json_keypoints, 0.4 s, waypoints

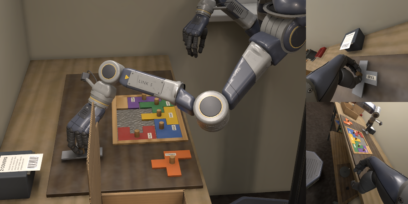R 333 -239 934, 0 0 -100, 49 87 0, 28, tips 15 26 124, 24 68 126, 6 68 126, -10 40 66, -21 39 60. L 632 359 868, 0 -1 -100, -64 -77 0, 8, tips 15 -36 124, 24 -60 126, 6 -58 125, -10 -40 62, -21 -39 56. Base. Camera 270 1472 1650, 12 -87 -48, -99 -13 0
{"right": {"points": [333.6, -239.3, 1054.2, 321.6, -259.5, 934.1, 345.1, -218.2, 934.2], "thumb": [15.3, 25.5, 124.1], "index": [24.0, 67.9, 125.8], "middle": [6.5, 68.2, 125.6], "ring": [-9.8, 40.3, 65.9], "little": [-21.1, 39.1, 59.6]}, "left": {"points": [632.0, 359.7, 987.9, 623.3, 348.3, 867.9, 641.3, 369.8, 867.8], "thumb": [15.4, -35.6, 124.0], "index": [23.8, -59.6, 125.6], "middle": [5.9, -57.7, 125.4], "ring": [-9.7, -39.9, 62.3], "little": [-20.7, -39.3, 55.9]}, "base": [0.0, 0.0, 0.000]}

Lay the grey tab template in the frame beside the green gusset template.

{"right": {"points": [333.4, -240.4, 1054.0, 321.6, -260.4, 933.9, 344.9, -219.5, 934.0], "thumb": [15.5, 25.5, 124.2], "index": [24.0, 68.0, 125.8], "middle": [6.4, 68.2, 125.6], "ring": [-9.8, 40.4, 65.9], "little": [-21.7, 40.0, 58.8]}, "left": {"points": [620.5, 327.6, 1028.0, 611.8, 321.9, 908.1, 629.2, 331.8, 908.0], "thumb": [16.1, -45.5, 120.8], "index": [22.8, -54.4, 124.1], "middle": [5.6, -52.8, 123.5], "ring": [-9.7, -39.9, 58.3], "little": [-20.8, -39.6, 53.1]}, "base": [0.2, 0.2, 0.000]}
